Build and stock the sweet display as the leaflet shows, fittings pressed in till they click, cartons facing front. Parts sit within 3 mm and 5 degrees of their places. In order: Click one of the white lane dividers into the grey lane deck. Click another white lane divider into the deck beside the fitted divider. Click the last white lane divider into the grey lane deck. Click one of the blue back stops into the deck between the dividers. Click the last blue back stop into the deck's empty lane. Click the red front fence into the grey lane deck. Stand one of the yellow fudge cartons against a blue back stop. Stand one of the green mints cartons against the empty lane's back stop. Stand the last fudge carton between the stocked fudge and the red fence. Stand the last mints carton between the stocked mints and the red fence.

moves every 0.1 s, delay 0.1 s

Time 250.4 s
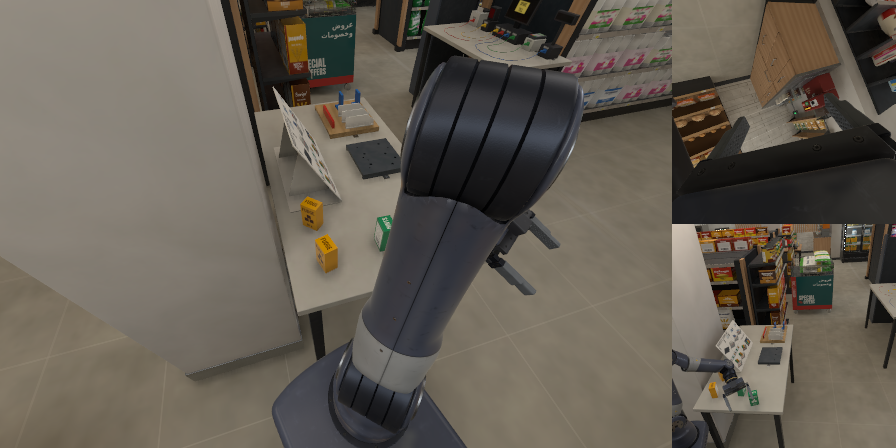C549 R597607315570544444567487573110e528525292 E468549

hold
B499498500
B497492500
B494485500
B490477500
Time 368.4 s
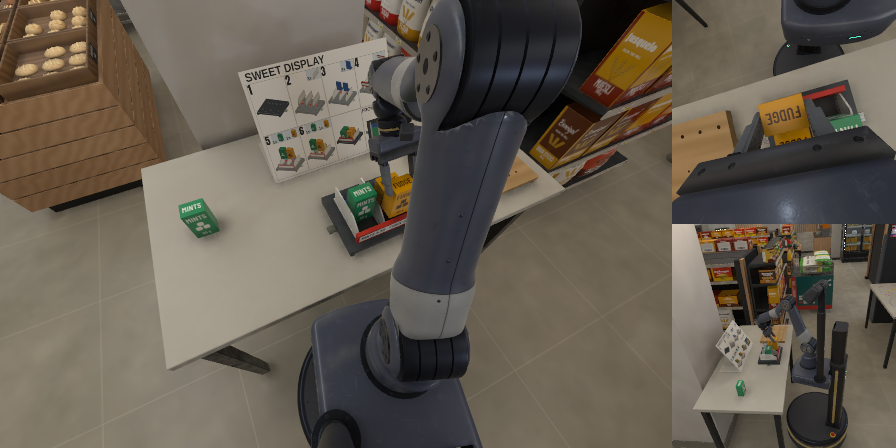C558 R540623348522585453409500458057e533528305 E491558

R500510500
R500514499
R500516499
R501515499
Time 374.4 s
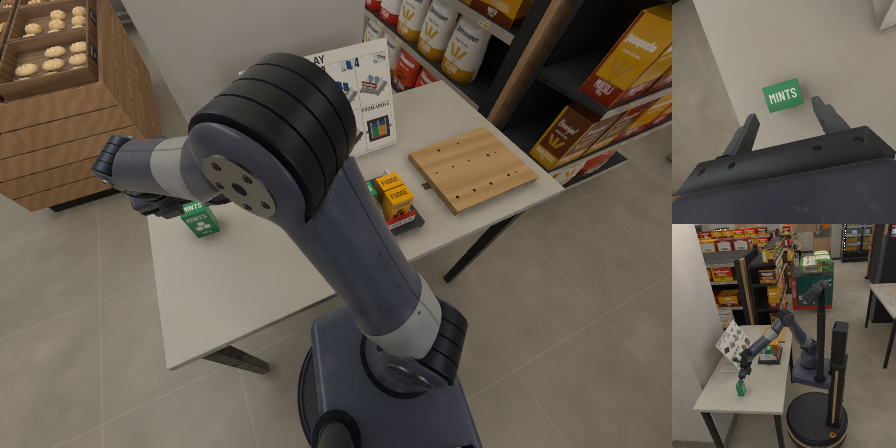C558 R417628339486594532592501539078e492534288 E491558

R502500500
hold
hold
R501499500501500500500
R501499500501500500497
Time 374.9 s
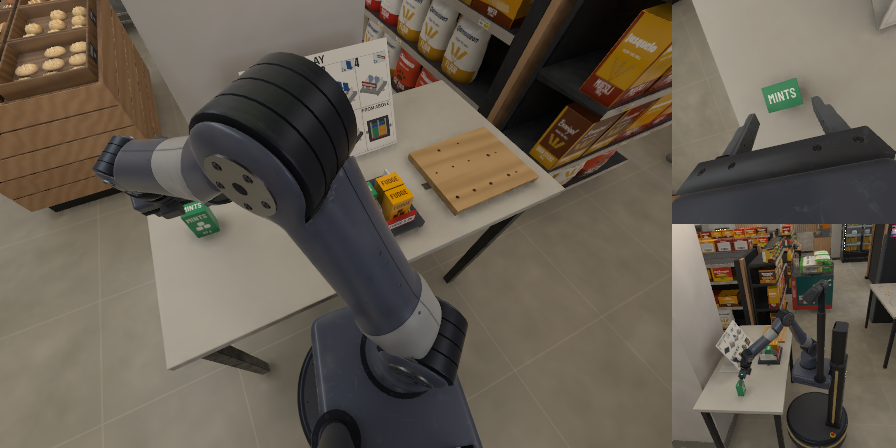C558 R417628339486594532592501539078e492534288 E491558

R500503503
R498509508500500500497
R496518513
R495526515500500500497
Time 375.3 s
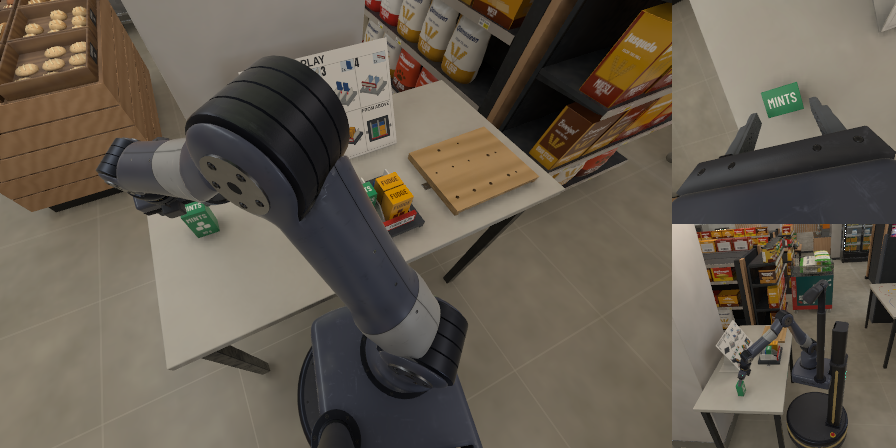C558 R416631342486594532592500539072e491535289 E491558

R497524511
R499514505501500500497
R501505501
R501501499500500500497
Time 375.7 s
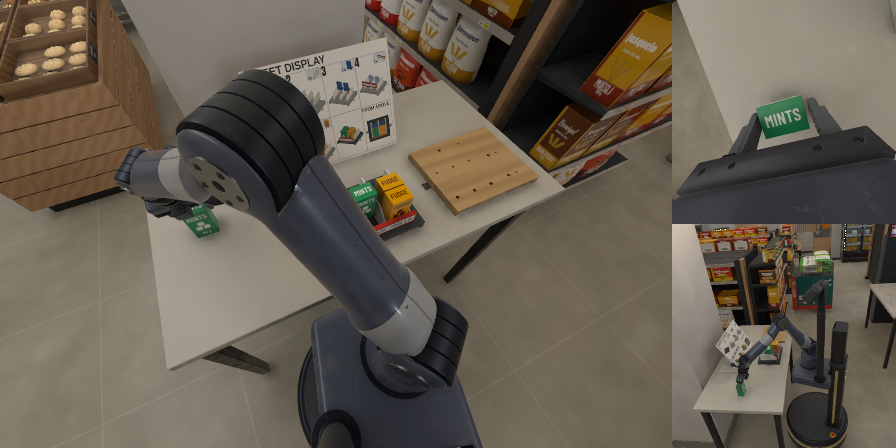C558 R415640346487593533592499539066e486539293 E491558

hold
R500499500500500500497
hold
R501499500500500501497
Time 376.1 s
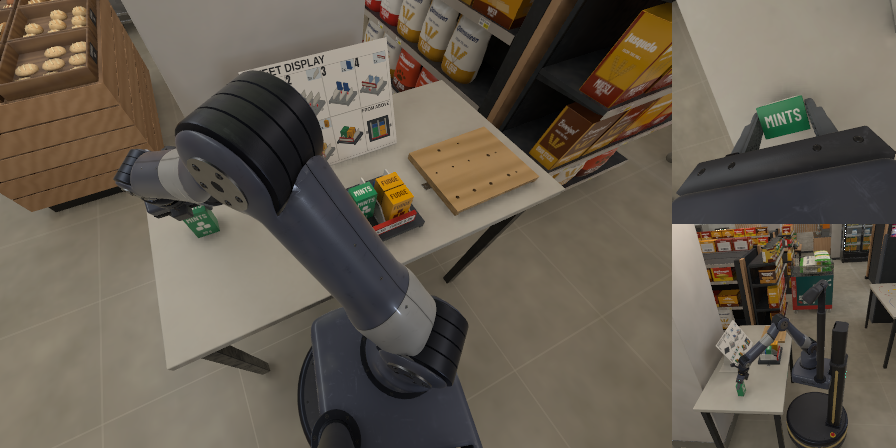C558 R415640346487594533592499539060e485540293 E491558

hold
R501499499500500500497
R501499499
hold
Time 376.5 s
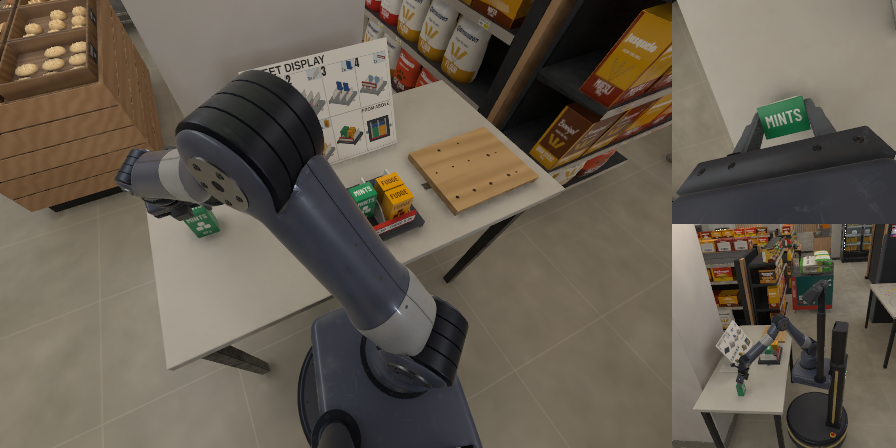C558 R415640346486594533592500539057e485540293 E491558

hold
R501495500
R502490500
R504477500
R509464499
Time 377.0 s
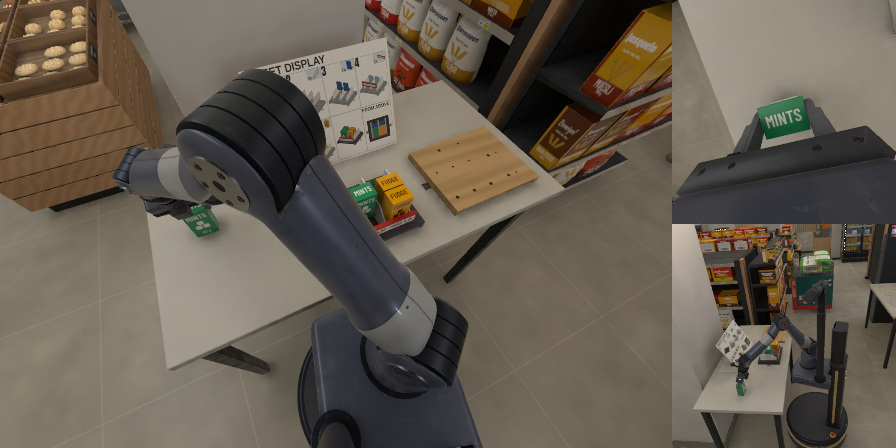C558 R415638346486594533592500539057e486539293 E491558

R523452499
R538446499
R551444498500499500500
R559446498
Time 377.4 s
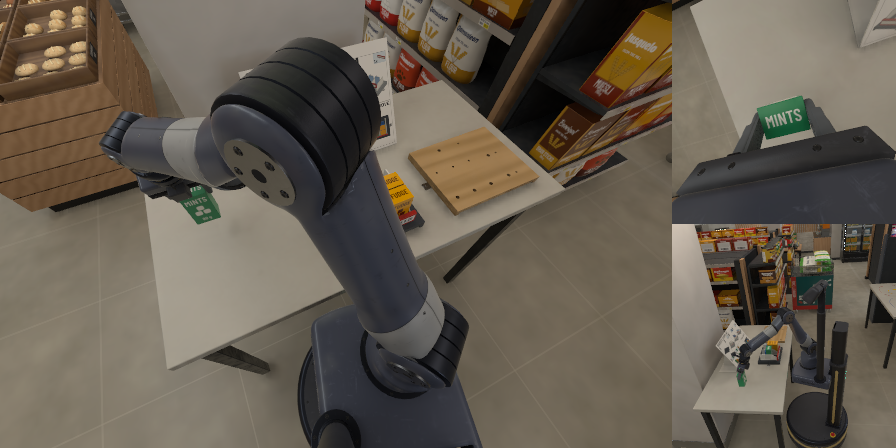C558 R424619345486593533592500539057e499530287 E491558

R563455497
R565466497
R565481497
R565492498
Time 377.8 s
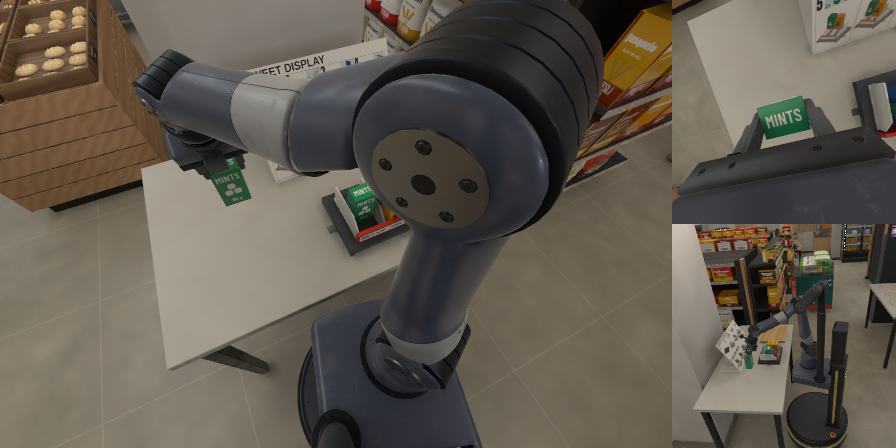C558 R450600344486593533592500540057e522521276 E491558

R565498498500499500500
R565500498
R565500498
R565500498
